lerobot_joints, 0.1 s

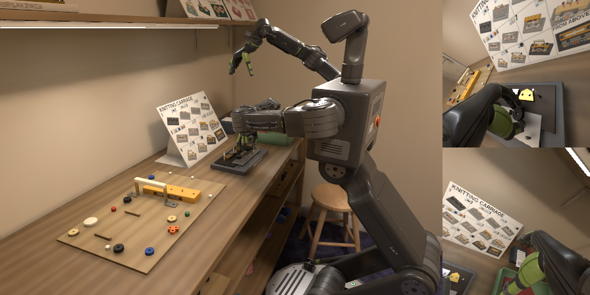R joints 113 35 -78 82 -102 93 -134, 563 -178 385, 0 0 -100, 100 0 0, 96, tips 15 -12 123, 21 106 124, 4 106 125, -13 107 122, -28 104 102. L joints 78 -11 -91 75 50 -113 128, 462 -89 54, 0 0 -100, -68 -73 0, 30, tips 15 -24 124, 24 -69 125, 6 -69 125, -10 -40 66, -21 -39 59. Torso joints 372. Base. Camera -219 1031 574, 56 -74 -37, -80 -59 -1
{"right_j1.pos": 113.4, "right_j2.pos": 35.2, "right_j3.pos": -77.6, "right_j4.pos": 82.3, "right_j5.pos": -101.7, "right_j6.pos": 92.8, "right_j7.pos": -134.4, "right_grip.pos": 100, "right_thumb_x.pos": 15.0, "right_thumb_y.pos": -12.0, "right_thumb_z.pos": 123.1, "right_index_x.pos": 21.1, "right_index_y.pos": 105.6, "right_index_z.pos": 124.2, "right_middle_x.pos": 4.0, "right_middle_y.pos": 106.3, "right_middle_z.pos": 125.3, "right_ring_x.pos": -12.5, "right_ring_y.pos": 106.7, "right_ring_z.pos": 121.6, "right_little_x.pos": -28.1, "right_little_y.pos": 104.4, "right_little_z.pos": 102.2, "left_j1.pos": 77.7, "left_j2.pos": -11.5, "left_j3.pos": -91.2, "left_j4.pos": 74.6, "left_j5.pos": 49.7, "left_j6.pos": -112.7, "left_j7.pos": 128.0, "left_grip.pos": 31, "left_thumb_x.pos": 14.8, "left_thumb_y.pos": -24.5, "left_thumb_z.pos": 123.9, "left_index_x.pos": 24.0, "left_index_y.pos": -69.4, "left_index_z.pos": 125.1, "left_middle_x.pos": 6.2, "left_middle_y.pos": -69.0, "left_middle_z.pos": 124.9, "left_ring_x.pos": -9.7, "left_ring_y.pos": -39.9, "left_ring_z.pos": 66.2, "left_little_x.pos": -21.1, "left_little_y.pos": -39.2, "left_little_z.pos": 59.3, "t1.pos": 372.4, "forward.pos": 0.0, "left.pos": 0.0, "turn_left.pos": 0.0}

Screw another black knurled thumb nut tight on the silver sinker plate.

{"right_j1.pos": 113.4, "right_j2.pos": 35.3, "right_j3.pos": -77.6, "right_j4.pos": 82.3, "right_j5.pos": -101.7, "right_j6.pos": 92.8, "right_j7.pos": -134.5, "right_grip.pos": 100, "right_thumb_x.pos": 14.9, "right_thumb_y.pos": -12.0, "right_thumb_z.pos": 123.1, "right_index_x.pos": 21.1, "right_index_y.pos": 105.6, "right_index_z.pos": 124.2, "right_middle_x.pos": 3.9, "right_middle_y.pos": 106.3, "right_middle_z.pos": 125.3, "right_ring_x.pos": -12.6, "right_ring_y.pos": 106.7, "right_ring_z.pos": 121.6, "right_little_x.pos": -28.2, "right_little_y.pos": 104.3, "right_little_z.pos": 102.2, "left_j1.pos": 77.7, "left_j2.pos": -11.3, "left_j3.pos": -91.4, "left_j4.pos": 74.9, "left_j5.pos": 49.5, "left_j6.pos": -112.2, "left_j7.pos": 127.3, "left_grip.pos": 27, "left_thumb_x.pos": 14.8, "left_thumb_y.pos": -27.0, "left_thumb_z.pos": 123.9, "left_index_x.pos": 23.9, "left_index_y.pos": -66.4, "left_index_z.pos": 125.1, "left_middle_x.pos": 6.2, "left_middle_y.pos": -66.0, "left_middle_z.pos": 124.9, "left_ring_x.pos": -9.7, "left_ring_y.pos": -40.0, "left_ring_z.pos": 66.2, "left_little_x.pos": -21.0, "left_little_y.pos": -38.7, "left_little_z.pos": 59.7, "t1.pos": 372.4, "forward.pos": 0.0, "left.pos": 0.0, "turn_left.pos": 0.0}
